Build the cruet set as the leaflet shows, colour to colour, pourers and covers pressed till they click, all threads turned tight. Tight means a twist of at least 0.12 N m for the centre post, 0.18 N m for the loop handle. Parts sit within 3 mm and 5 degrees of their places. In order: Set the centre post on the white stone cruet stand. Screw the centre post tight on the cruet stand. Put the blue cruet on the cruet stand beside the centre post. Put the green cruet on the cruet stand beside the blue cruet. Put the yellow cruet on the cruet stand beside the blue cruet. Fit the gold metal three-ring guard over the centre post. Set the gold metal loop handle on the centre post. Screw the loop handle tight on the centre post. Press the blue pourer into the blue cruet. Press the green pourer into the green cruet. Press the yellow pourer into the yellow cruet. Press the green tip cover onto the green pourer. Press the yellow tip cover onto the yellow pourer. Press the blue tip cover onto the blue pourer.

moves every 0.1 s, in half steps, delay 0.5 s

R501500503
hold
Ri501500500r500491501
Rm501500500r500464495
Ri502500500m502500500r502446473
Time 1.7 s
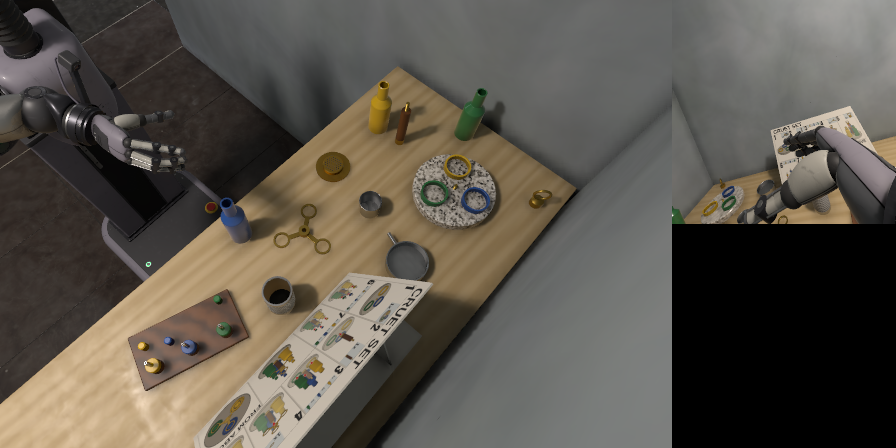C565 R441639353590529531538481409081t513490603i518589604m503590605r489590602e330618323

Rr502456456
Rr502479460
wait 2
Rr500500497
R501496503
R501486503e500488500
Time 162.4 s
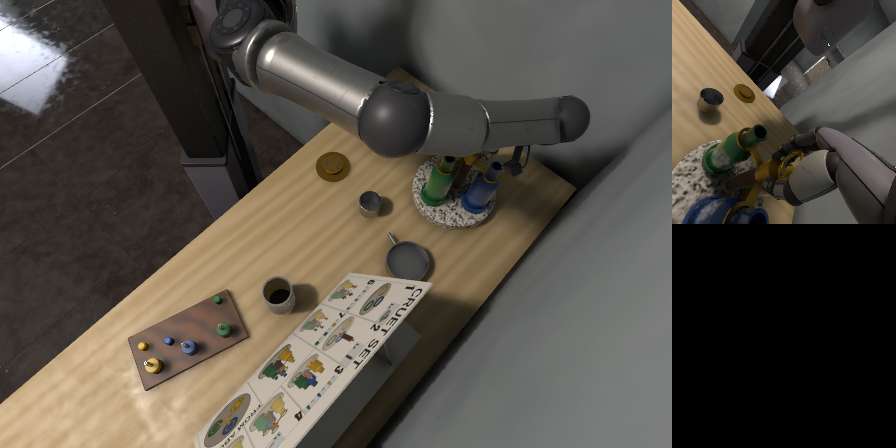C565 R570675370499600500446500584020t512521604i520554606m505555605r492535547e519607333

hold
R500496500501488498500t503510498i499493498m500494498r500501499
R500498500501472498500t501503499i500498499m500498499r500501500
R499498502501444498500t500499500i500501500m500501500r500499500
R499498502500416500500t499498500i500502500m500502500r500499501
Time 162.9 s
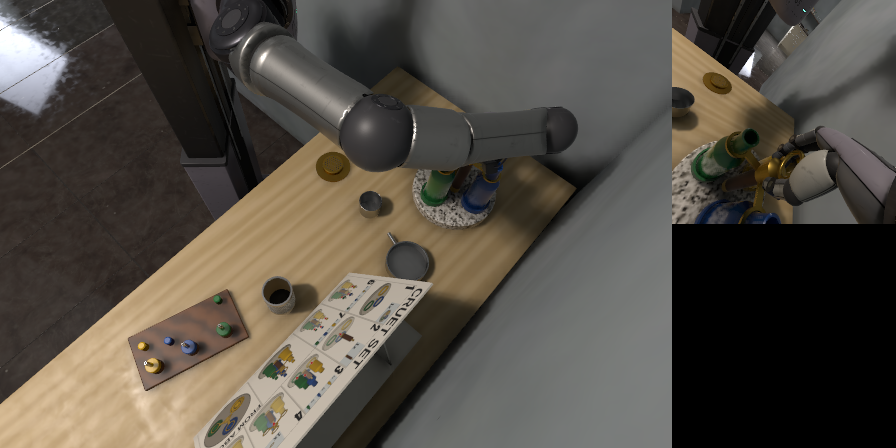C565 R570675370499600500462500592020t512521604i520554606m505555605r492535547e516607330

R497498501500388500500t499496500i499502500m500503500
R499498502500368500500t499495500i500503500m500504500
R497498501499356502500t500496500i499507499m500506499r500499503
R499498504499350502500m500505499r500499505
R499498504499348502500i500504500m500503500
R499498504500348500500i500501500r500500505
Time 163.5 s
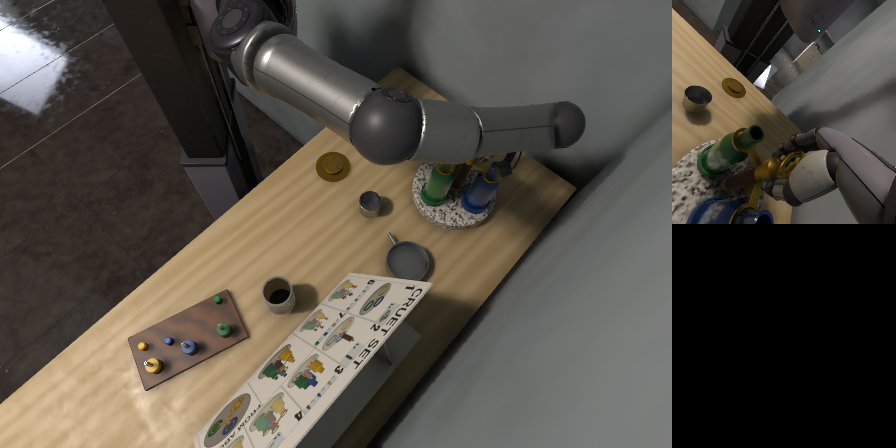C565 R571675370500600500435500576025t513520604i521557606m505557606r492535548e523607337

R497498503500350500500i500499500m500499500
R497498501500350500500r500500502
R498498499498350499500r500500502
R498498499500348500500t500501500
R498498499500348500500r500500502
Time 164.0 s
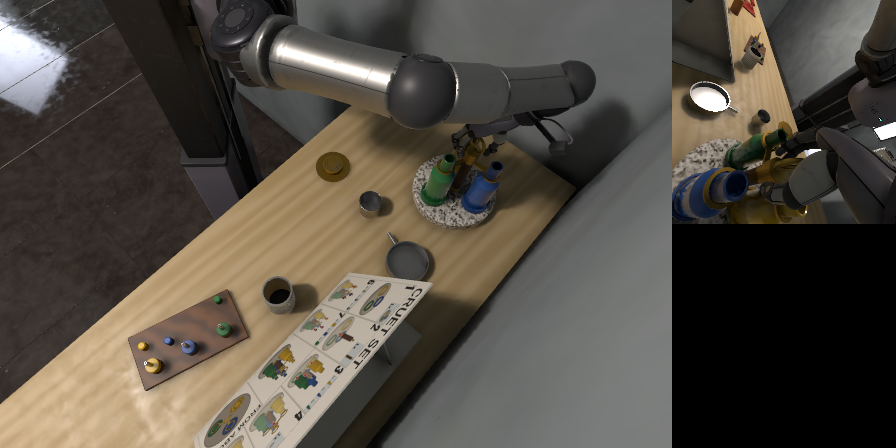C565 R571675370500600500401500487035t512516604i520564606m505563605r492534552e531605349

R499498502499350502500t500504500i500496500m500496500
R499496504500360500500t500505500i500495500
R498496506500376500500t500505500i500495500m500496500r500500499
R496498505500404500500t500499500i500495500m500496500
R497498503498434499500t500499500i500495500m500496500
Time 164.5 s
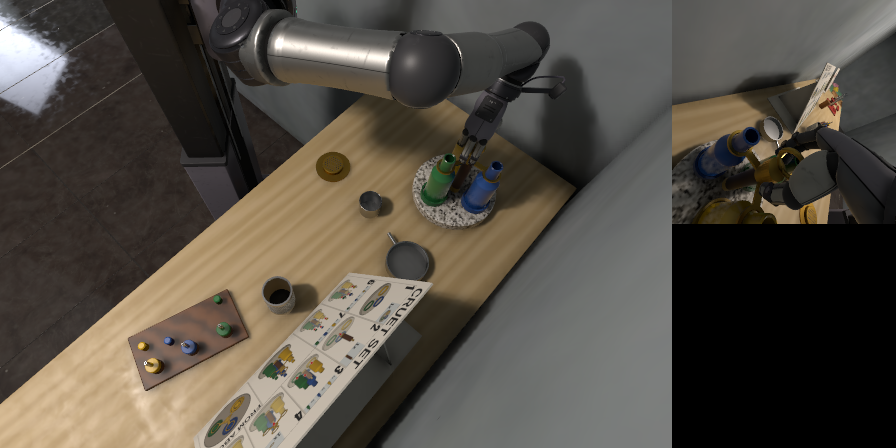C565 R571675370500600500461500408034t512516604i520563605m505562605r492534556e528598347

R499498504498472499500i500495500m500496500
R499498504500508500500i500499500m500496500e504506501
R500498504500548500500m500495500e526508523
R499500504500582500500t500504499i500497499m500499499
R499498504500612500500t501509498i499494498m500497498r500500499
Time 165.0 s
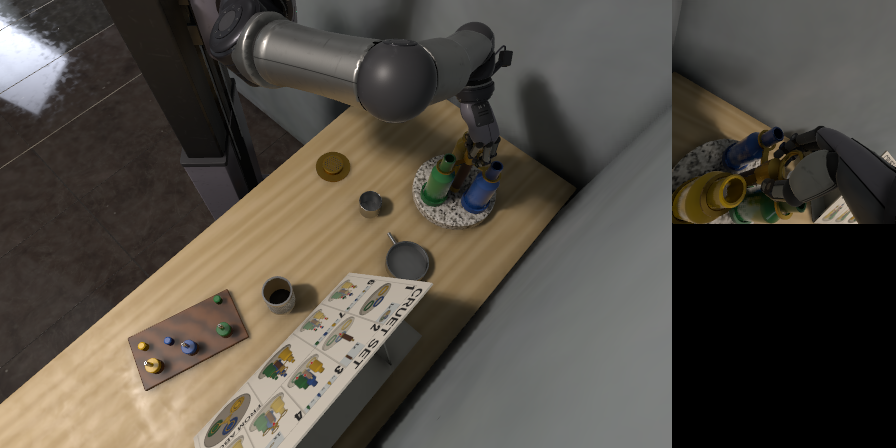C565 R571675370499600500545500411026t513519605i520556605m505557605r492534555e519595338

R499500504498632499500t501513497i499492498m500495497r500500497
R499498504498644499500m500494498
R499498504498648499500t502513497m500493497
R499496504500650500500r500500498
R499496504500650500500r500500498
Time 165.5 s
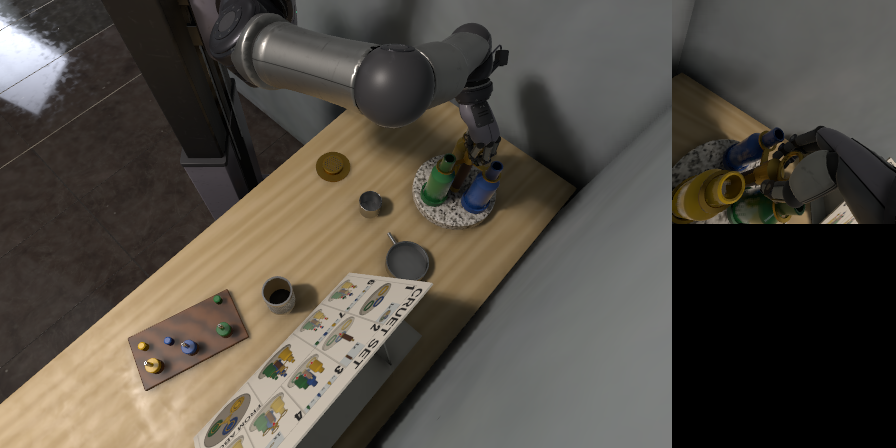C565 R571675370500600500527500404023t512519604i520554605m505555605r492534555e523596342

R499496504500650500500m500493498r500500498
R499496504500652500500
R500496504500652500500r500500498
R501496503500652500500
R501498503500652500500
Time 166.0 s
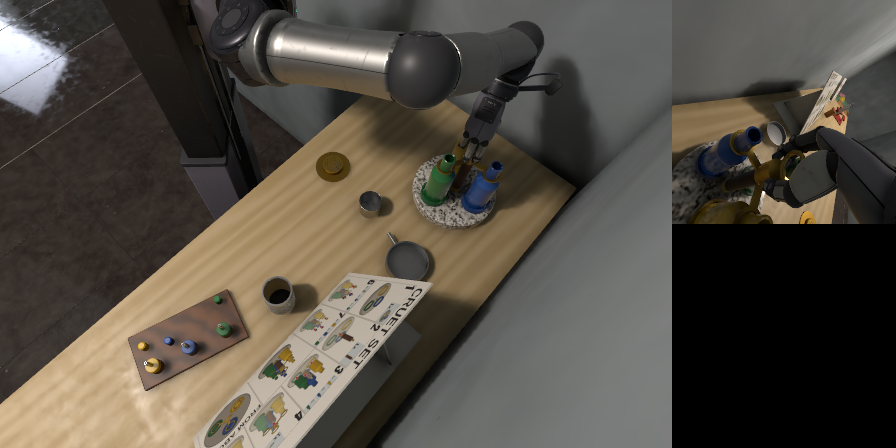C565 R571675370500600500434500425021t512520604i520553605m505555605r492534552e531602350

R500496500500650500500t502512497i498492498m499493497r500501498
R500496500500640500500
R500496500500626500500
R500496500500598500500
R500496500500568500500t502509498i499494498m500495498r500501500
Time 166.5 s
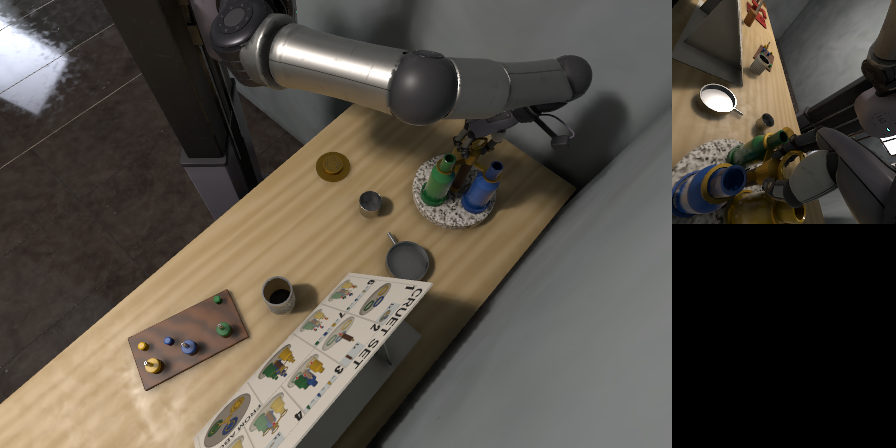C565 R570675370500600500402500518021t512521604i520554605m506555605r492534549e529607344

R500498500501528498500t501503499i500498499m500498499
R500498500501492498500t500499500i500501500m500501500r500499500
R500498500501452498500t500498500i500502500m500502500r500499500
R499498502501418498500t500497500i500503500m500503500
R499500502500388500500t500495500i500503500m500504500
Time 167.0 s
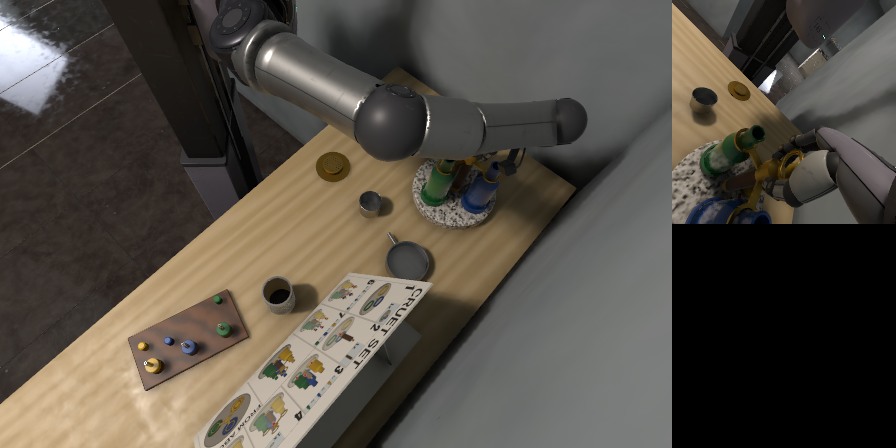C565 R570675370499600499450500587021t513521604i520554606m505555605r492535547e518607332

R499500502500368500500t500497500i500507499m500506499r500500504
R499500504500356500500i500505500m500504500r500499505
R499498504499352502500
R499496504499350502500r500500504
R497496501499348502500r500500503
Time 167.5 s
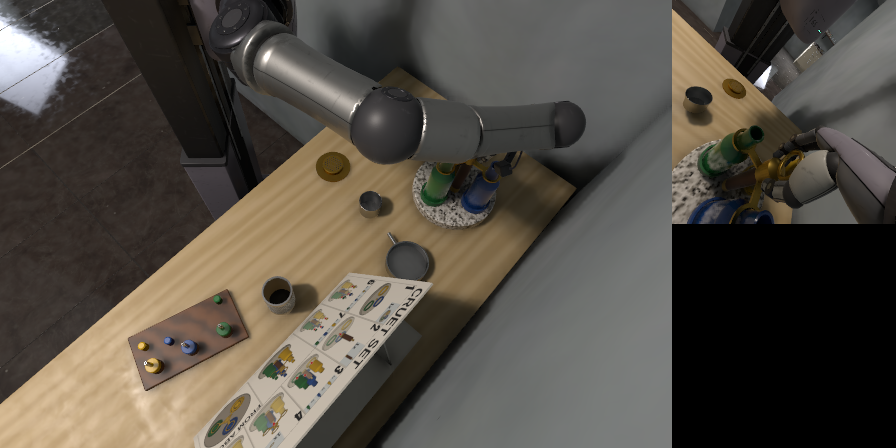C565 R571675370500600500434500575027t513518604i520558606m505558605r492534547e523607337

R497496501500348500500r500500503
R497498501500348500500
R497498501500350500500
R497498501499350502500
R500498500500350500500r500501501e465472463
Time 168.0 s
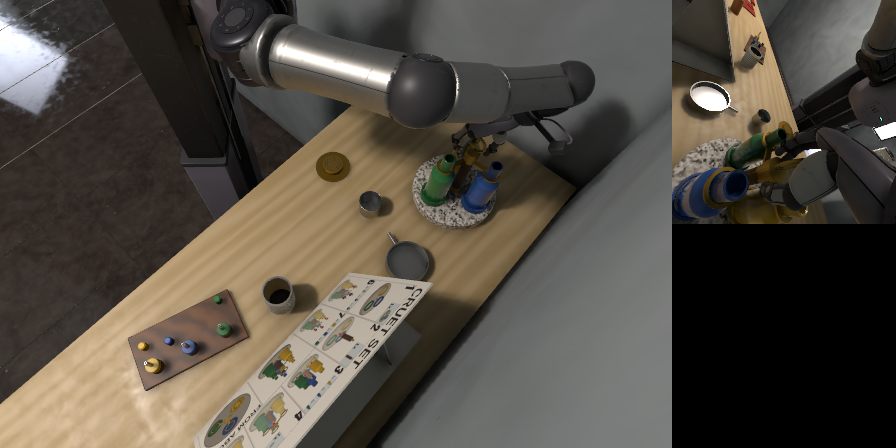C565 R571675370500600500401500487035t512516604i520563606m505563605r492534553e531605349

R500498500500350500500t500503501i500494500m500495500
R500498500500360500500t500504501i500493500
R499498504500374500500i500493500m500494500
R498498506498402499500t500505500i500493500m500494500
R496498505498434499500t500500499i500493500m500494500
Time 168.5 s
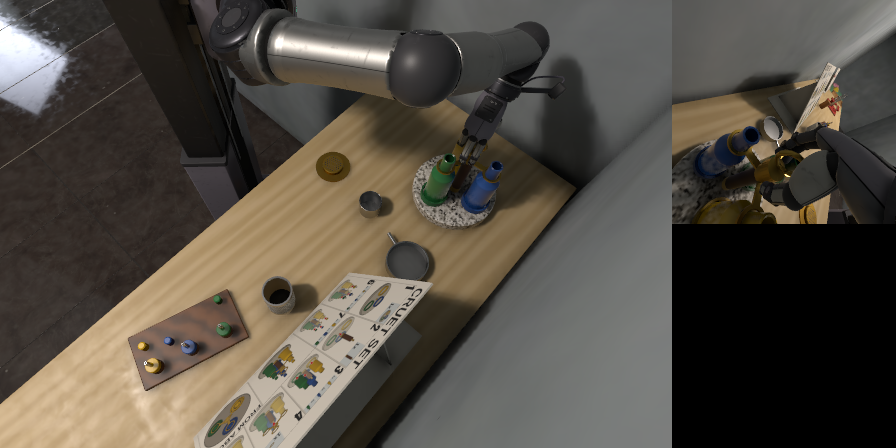C565 R570675370500600500461500408035t512516604i520563606m505563605r492533555e528598347

R499498504500472500500m500494500
R499498504500508500500t500504499i499496498m500499499
R499498504500548500500t500511498i499494497m500498498r500500498
R498498506500582500500t501517496i498492497m500496497
R499498504500614500500i498491498m500494498r500500497
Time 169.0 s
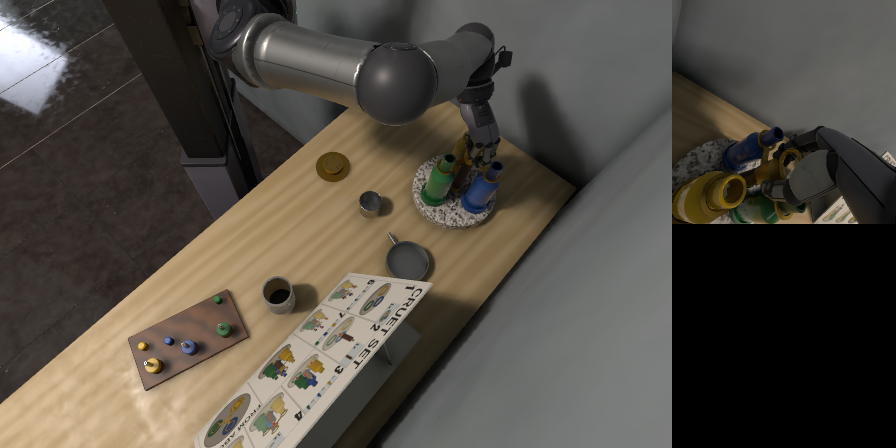C565 R571675370500600500546500411023t513519605i520555606m505556606r492534556e519596337

R499498504500634500500e552524554
R499498504498644499500t504514497r500500498
R499498504498648499500i499491497r500500498
R499496504499650502500r500500498
R499496504500652500500
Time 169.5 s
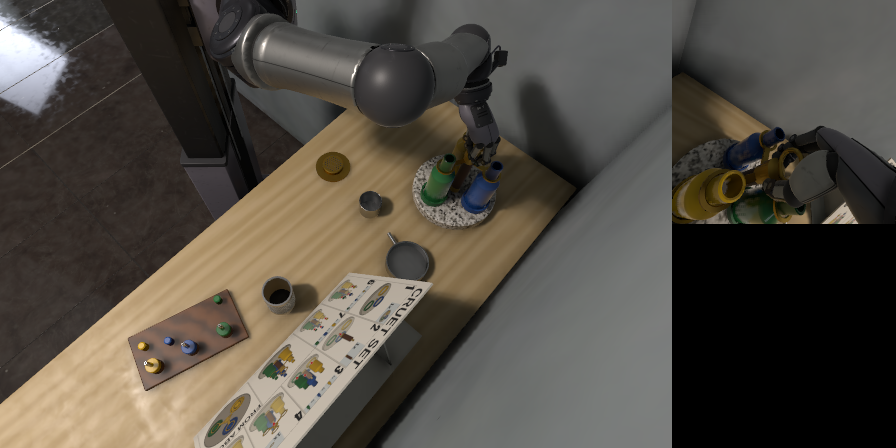C565 R571675370500600500527500404020t511521604i520554606m505554605r492534554e523596342

R499496502500652500500r500500498
R501496503500652500500
R501498503500652500500
R501498503500652500500t505514496m499493497r500501498
R500496500500652500500
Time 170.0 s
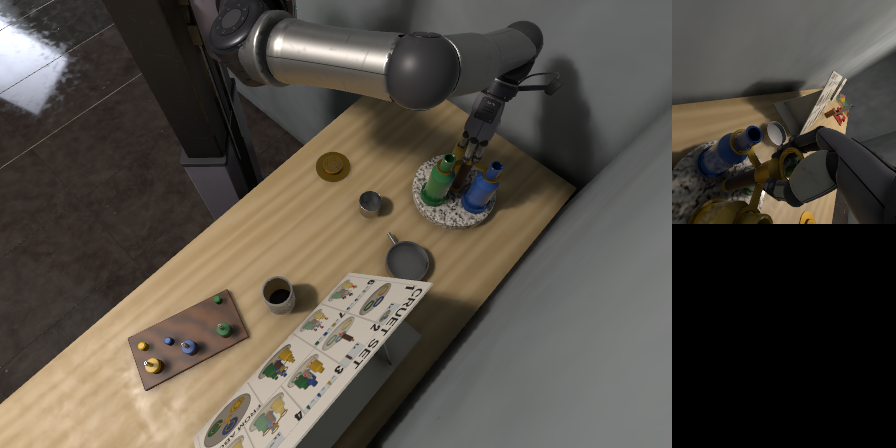C565 R570675370500600500434500424020t511521604i521553606m505554605r492534551e531602350

R500496500500650500500
R500496500500642500500
R500496500500626500500t504514497m500494497r499501499
R500496500502598501500
R500496500502570501500
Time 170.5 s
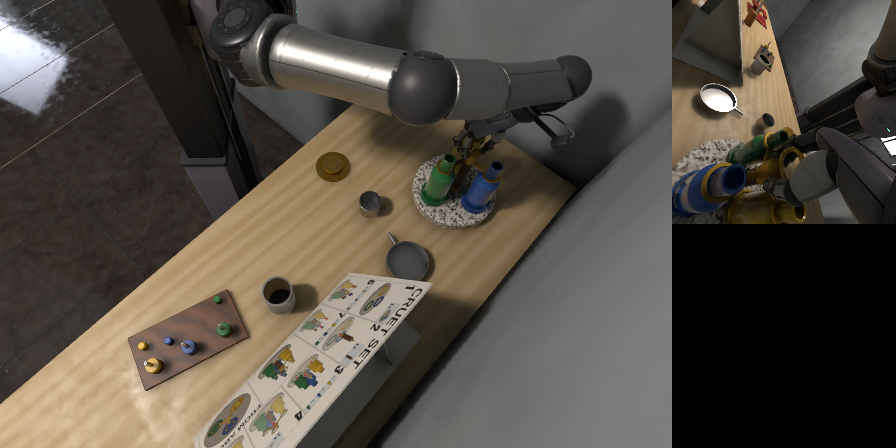C565 R570675370500600500402500518020t512521604i521554606m505554605r492535548e529607344

R498496499502542501500
hold
hold
R497496501499502497500
hold
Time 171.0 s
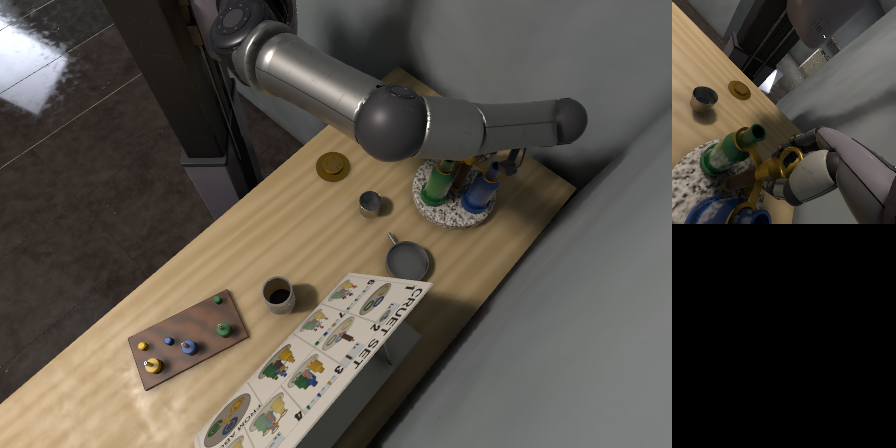C565 R571675370499600499450500586020t512522604i521554606m505554605r491536547e518607332

Rt505513497i497489497
hold
R498496499500498500500t503510497i498492497m500495498
R498496499500488500500t500504499i500497499m500498499
R498498499500474500500t499499500i501500500m500501500
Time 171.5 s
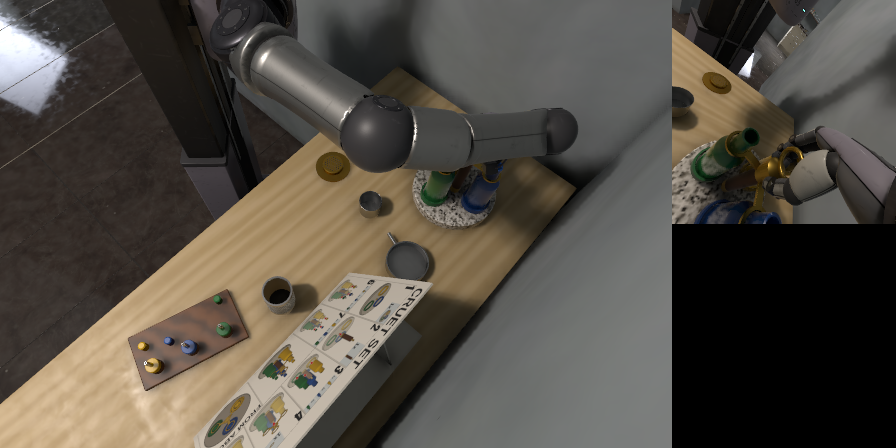C565 R571675370499600500462500592020t512522604i521554606m505554605r491536547e516607330

R498498499500444500500t499498500i501502500m500502500
R497498501500416500500t499497500i500503500m500503500
R499498502500388500500t500495500i500503500m500504500
R499498504500368500500i499507499m500506500r500499504
R499498504500356500500i499505499
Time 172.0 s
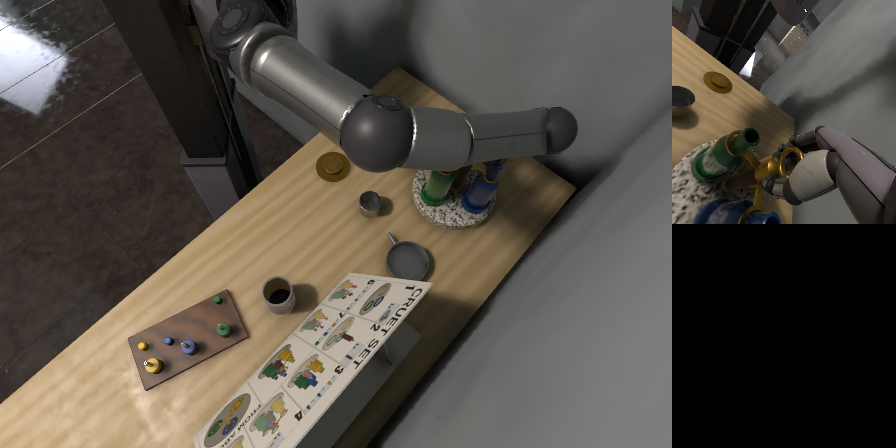C565 R571675370499600500459500591021t513521604i520555606m505555605r491536547e517607331

R499498504500350500500t500499500i499503499r501499504
R499498504499350502500r501499504
R497498503499350502500m501500500r500499504
R497496501499350502500r500499504
R497496501499348502500
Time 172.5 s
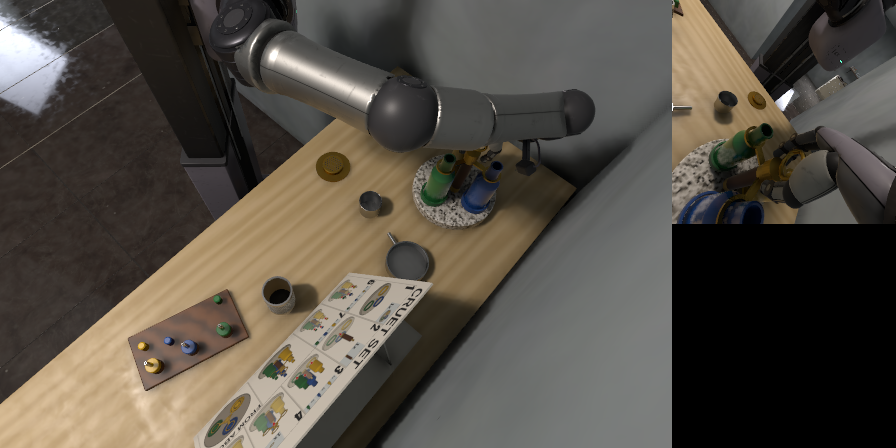C565 R571675370500600500412500547033t513516605i521562606m505561606r491536549e528607342

R499498502500348500500
R499498504500348500500
R499498502500350500500e464474459
R500498500500350500500t500504500i500496500m500495500
R500498500500360500500t500505500m500494500
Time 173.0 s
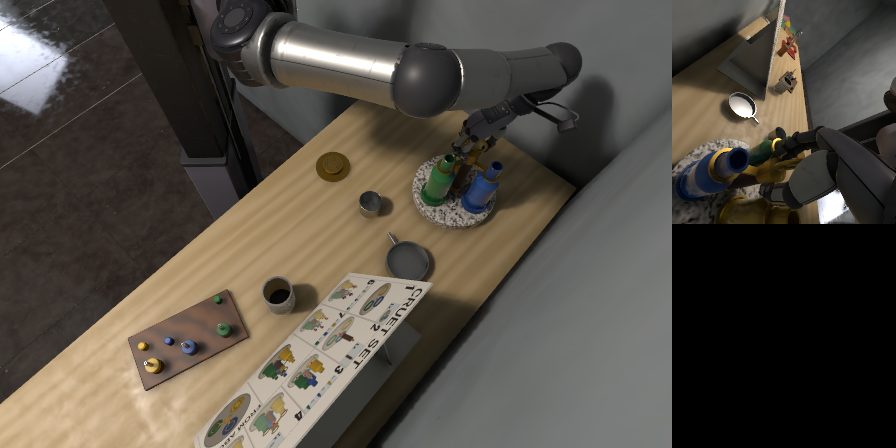C565 R571675370500600500415500448035t513516605i520563605m506563606r491534555e531603350

R499498502500374500500t500505500i500496500m500494500
R499498504500404500500t500505500i500496500m500494500
R499498504500434500500t500499500i500496500m500494500
R499498502500472500500i500496500m500496500
R501500503500508500500m500500499
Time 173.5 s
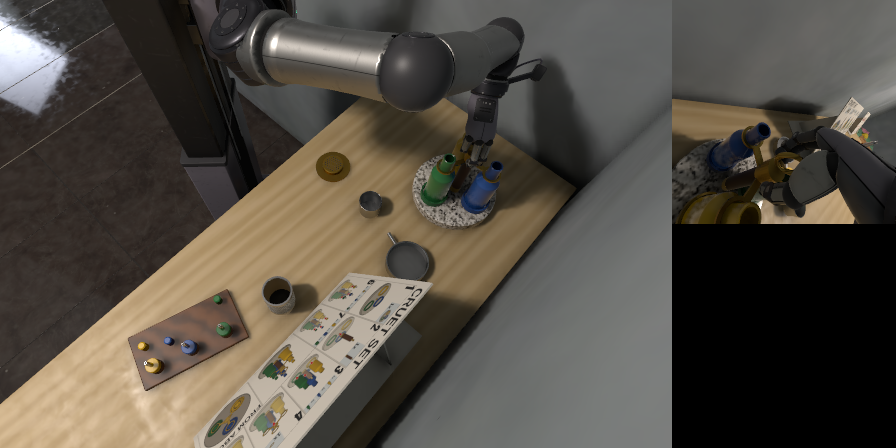C565 R571675370500600500502500400031t513517605i520561605m506561606r492534555e524597342

R500500504500548500500t500507498m499497498
R500500504500582500500t501513498i499497499m499494498r500500498
R500498504498612499500t501516496i499495498m499492497
R501498503497634501500r500500497
R501498503497646501500i499494498m500492497
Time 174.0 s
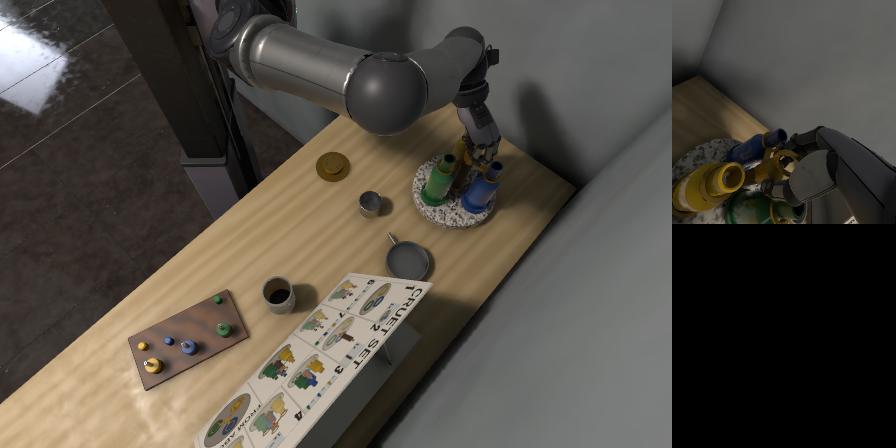C565 R570675370500600500552500415024t513518605i520556605m506554606r492534555e518596336

R501498503499650502500t503514497r500500498
R499498502498652499500i500495499r500500498
R501498503498654499500r500500498e521526523
R501498503497654501500
R501498503499654502500r500500498
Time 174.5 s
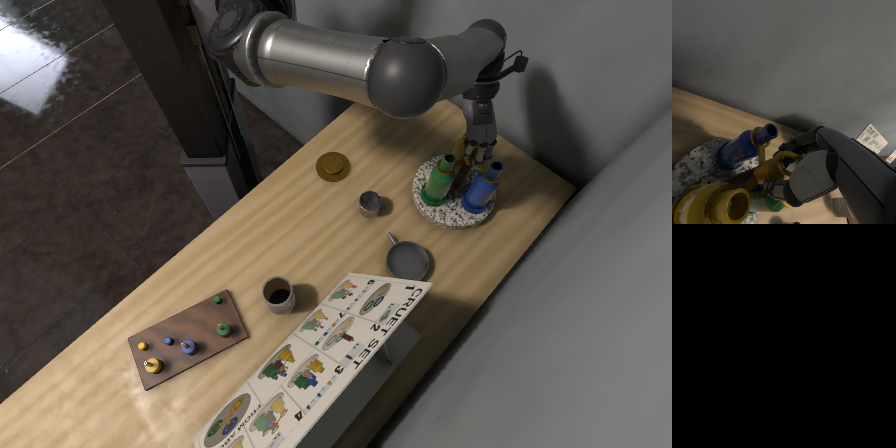C565 R570675370500600500491500400021t511521604i519555605m505553605r492534553e527598346

R502498501499654502500
R500498500500654500500
R500498500500654500500r500501498
R500496500499652502500
R500496500499642502500
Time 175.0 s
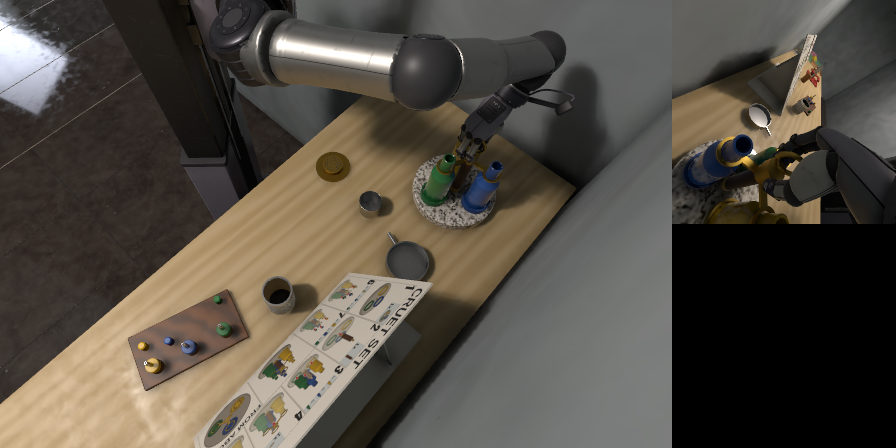C565 R570675370500600500410500457021t511521604i520555605m505554606r492534551e531604350

R500496500501628503500
R498496499502600501500i499494498r500501499
R498496499502570501500t502510498i499495499m500493498
R497498501502530501500t501503499i500498499m500498499
R497498501500494500500t500499500i500501500m500501500r500499501
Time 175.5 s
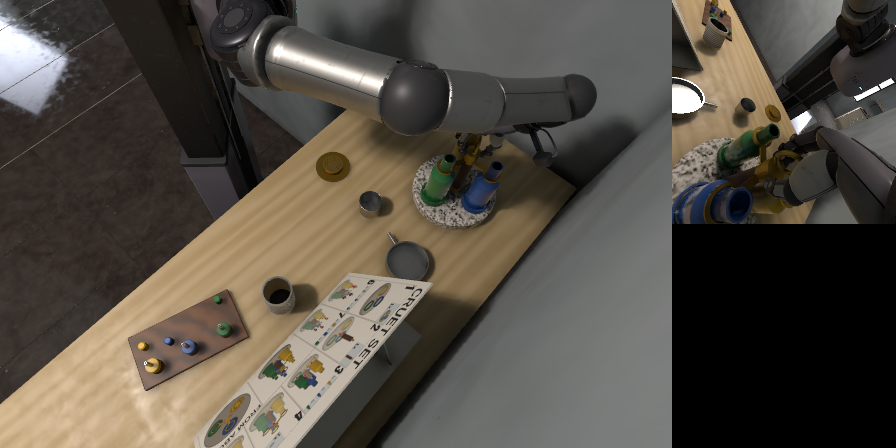C565 R571675370501600499417501555021t512522604i520555605m505554606r492535548e525606339

R497498501500454500500t500498500i500502500m500502500r500499501
R497498501500420500500t500497500i500503500m500503500
R497498501499390502500t500496500i500504500m500504500
R499498502499368502500i500505500m500507499r500499503
R499498504499356502500m500507499r500499505
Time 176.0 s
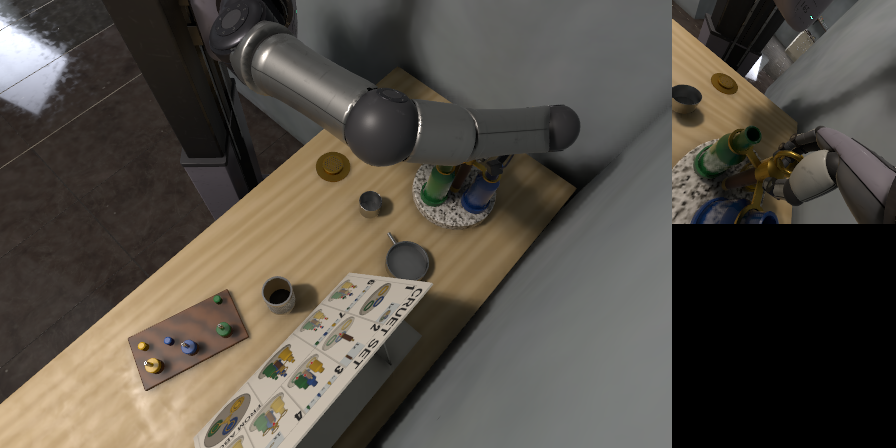C565 R571675370500600500456500590022t512521604i520556605m505555606r492536547e518606332

R499498504499352502500t501499500m500503499
R499498504499350502500r500500505
R499498504499350502500
R499496502499348502500m500499500
R499496502500348500500
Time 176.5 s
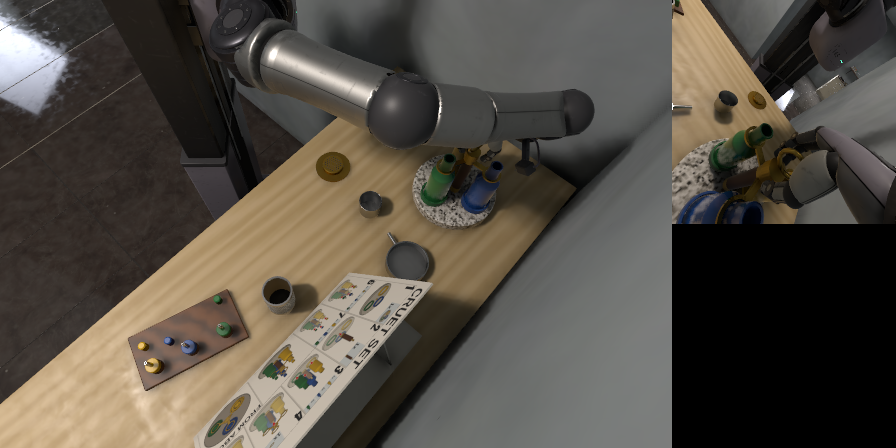C565 R571675370500600500412500547032t512517604i520562605m505562606r492534549e528607343

R499496502500348500500
R497498503500350500500e473468475
R497498503499350502500
R497498503499352502500t500504500i500496500m500496500
R499498504500360500500t500505500i500495500
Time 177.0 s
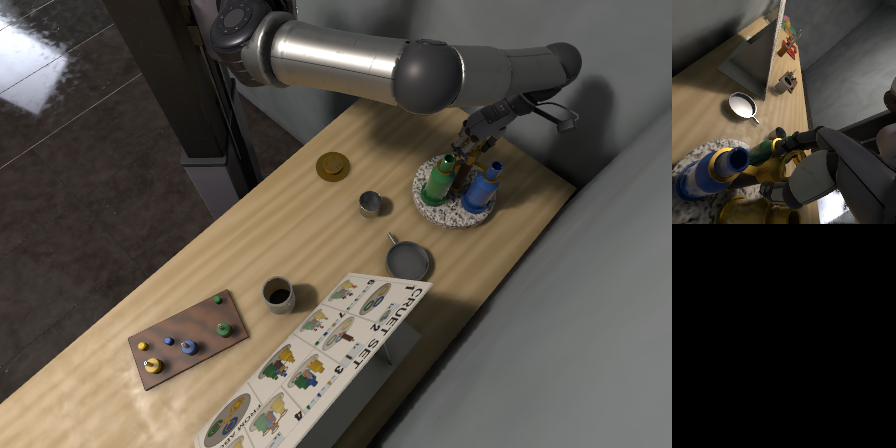C565 R571675370500600500415500448034t513516604i520563605m505563605r492534555e531602350

R499498504500374500500m500496500
R499498504500402500500t500499500i500495500m500496500
R499498504500434500500i500495500m500496500
R499498502500474500500i500495500m500496500
R501498503500508500500i499500500m500496500
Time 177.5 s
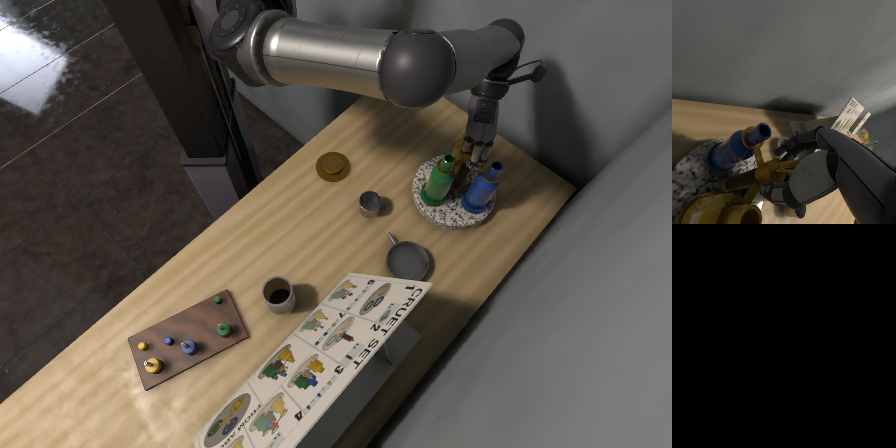C565 R571675370499600500501500400031t513518604i520561605m505561605r492534555e524596344

R500498504500548500500m500495500
R500498504500582500500t500501500i499499500m500499500
R499500504498612499500t500506499i500495499m500498499e551518551
R499500504498634499500t501511498i500493499m500496498r500500498
R499500504497646501500t502515497i499492498m500493497
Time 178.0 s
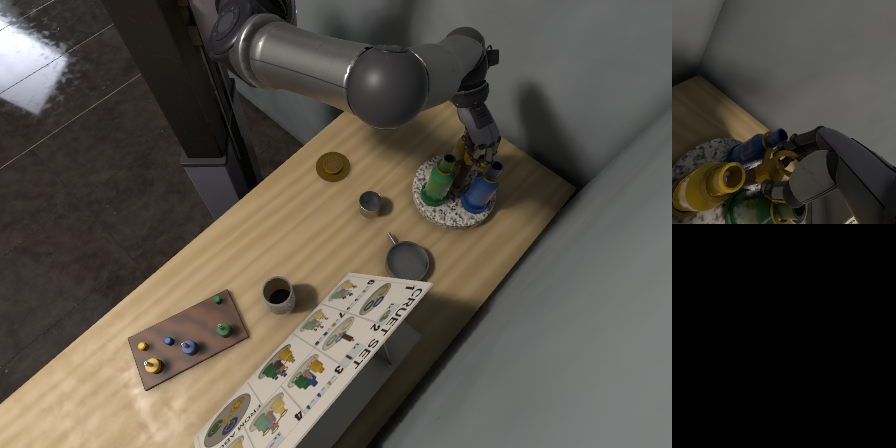C565 R570675370499600500552500414025t513518604i521555606m505555605r492534555e518595337

R499498504499650502500r500500498
R498498506500650500500t503514497i499493498m500492497r500500498
R499498504500652500500r500500498
R499498504500652500500r500500498
R500498504499652502500r500500498
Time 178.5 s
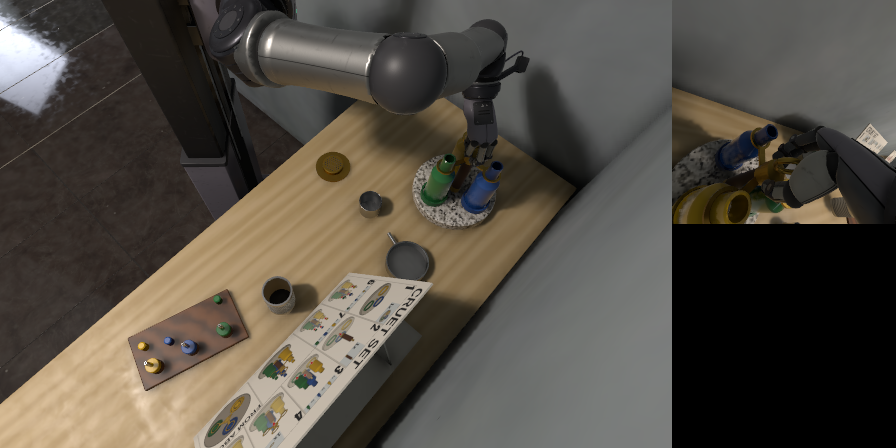C565 R571675370500600500491500400022t512519604i520554605m505555605r492534554e527598347

R500498504499652502500
R501498503500652500500m499492497r500500498
R501498503500654500500
R502496501500652500500
R502496501500642500500t503513497i498492498r500501498
